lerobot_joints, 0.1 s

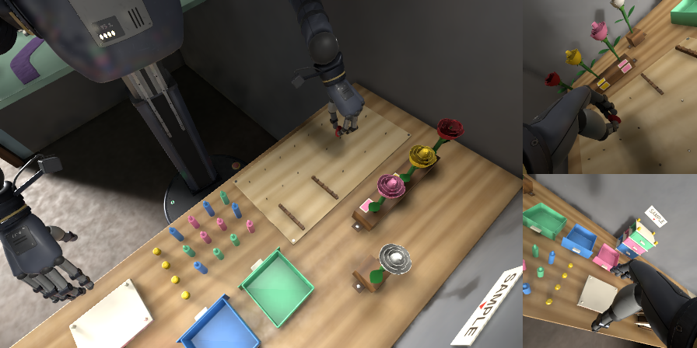R joints 43 82 -63 133 -142 59 -117, 430 -310 214, 0 0 -100, 100 0 0, 96, tips 15 -12 123, 21 106 124, 4 106 125, -13 107 122, -28 104 102. L joints -21 57 0 119 31 -54 37, 416 387 107, 0 0 -100, -100 -9 0, 10, tips 15 -34 124, 24 -58 125, 6 -59 125, -9 -40 59, -21 -40 53. Torso joints 820. Base. Camera 772 -32 742, -48 21 -85, 54 84 -10
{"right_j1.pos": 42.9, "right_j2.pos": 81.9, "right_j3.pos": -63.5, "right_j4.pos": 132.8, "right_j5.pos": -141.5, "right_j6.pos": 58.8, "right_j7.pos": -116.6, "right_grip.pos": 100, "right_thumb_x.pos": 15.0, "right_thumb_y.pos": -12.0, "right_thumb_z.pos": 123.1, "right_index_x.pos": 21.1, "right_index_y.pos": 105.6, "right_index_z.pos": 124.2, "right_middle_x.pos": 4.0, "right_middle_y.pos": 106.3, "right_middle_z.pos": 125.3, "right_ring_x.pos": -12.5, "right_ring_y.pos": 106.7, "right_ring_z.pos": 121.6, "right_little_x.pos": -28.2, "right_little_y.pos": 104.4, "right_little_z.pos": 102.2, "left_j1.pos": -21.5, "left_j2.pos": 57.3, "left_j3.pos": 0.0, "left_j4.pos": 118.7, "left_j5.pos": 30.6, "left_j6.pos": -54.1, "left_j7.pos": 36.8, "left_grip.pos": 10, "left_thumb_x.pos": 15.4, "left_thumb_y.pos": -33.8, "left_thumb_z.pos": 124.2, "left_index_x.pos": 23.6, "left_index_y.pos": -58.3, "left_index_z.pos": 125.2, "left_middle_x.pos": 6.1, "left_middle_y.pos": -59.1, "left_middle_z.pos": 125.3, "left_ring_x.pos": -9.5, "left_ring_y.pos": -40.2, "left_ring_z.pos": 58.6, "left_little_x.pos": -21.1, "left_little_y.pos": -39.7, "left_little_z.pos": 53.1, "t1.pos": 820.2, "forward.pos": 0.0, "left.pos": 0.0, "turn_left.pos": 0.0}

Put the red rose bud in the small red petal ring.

{"right_j1.pos": 42.9, "right_j2.pos": 81.9, "right_j3.pos": -63.5, "right_j4.pos": 132.8, "right_j5.pos": -141.5, "right_j6.pos": 58.8, "right_j7.pos": -116.6, "right_grip.pos": 100, "right_thumb_x.pos": 14.9, "right_thumb_y.pos": -12.0, "right_thumb_z.pos": 123.1, "right_index_x.pos": 21.1, "right_index_y.pos": 105.6, "right_index_z.pos": 124.2, "right_middle_x.pos": 3.9, "right_middle_y.pos": 106.3, "right_middle_z.pos": 125.3, "right_ring_x.pos": -12.6, "right_ring_y.pos": 106.7, "right_ring_z.pos": 121.6, "right_little_x.pos": -28.2, "right_little_y.pos": 104.3, "right_little_z.pos": 102.2, "left_j1.pos": -16.9, "left_j2.pos": 63.9, "left_j3.pos": 1.3, "left_j4.pos": 114.0, "left_j5.pos": 41.8, "left_j6.pos": -52.8, "left_j7.pos": 31.6, "left_grip.pos": 0, "left_thumb_x.pos": 15.5, "left_thumb_y.pos": -41.7, "left_thumb_z.pos": 122.0, "left_index_x.pos": 22.8, "left_index_y.pos": -54.6, "left_index_z.pos": 124.1, "left_middle_x.pos": 5.9, "left_middle_y.pos": -55.4, "left_middle_z.pos": 124.0, "left_ring_x.pos": -9.5, "left_ring_y.pos": -41.0, "left_ring_z.pos": 57.2, "left_little_x.pos": -21.0, "left_little_y.pos": -40.5, "left_little_z.pos": 51.8, "t1.pos": 820.1, "forward.pos": 0.0, "left.pos": 0.0, "turn_left.pos": 0.0}
